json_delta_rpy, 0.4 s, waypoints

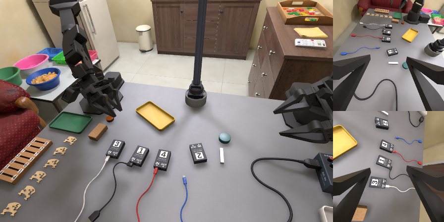R 299 -236 178, 29 56 -77, 87 18 46, 66. L 337 225 240, -2 -81 -59, -100 0 3, 66. Camera 673 42 563, -71 -20 -68, -21 97 -7

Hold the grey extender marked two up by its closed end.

{"right": {"position": {"x": 2.8, "y": 36.8, "z": -13.1}, "rotation": {"roll": -16.7, "pitch": -11.3, "yaw": 35.2}}, "left": {"position": {"x": 0.1, "y": -0.1, "z": -0.1}, "rotation": {"roll": 0.0, "pitch": 0.1, "yaw": 0.0}}}
